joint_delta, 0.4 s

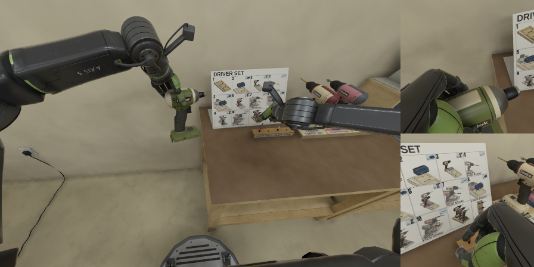R joints 120 66 -125 123 -136 66 -53, 527 -300 177, 43 28 -86, 67 -73 9, 4, tips 16 32 123, 16 59 124, 6 44 74, -10 40 66, -21 39 59. L joints 109 27 -88 96 -102 80 -82, 530 19 282, -1 -38 -93, -94 -30 14, 45, tips 14 -14 124, 21 -75 125, 3 -73 126, -12 -72 122, -27 -85 110. Torso joints 370. Base. Camera 105 -9 540, 70 -6 -71, -9 -100 0

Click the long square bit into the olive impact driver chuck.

R494514506343631443164504t500497501i499504501m500500501r500500500l500500501 L501598503703413469582485t505454484i499526493m501515496r500507498 B500500500
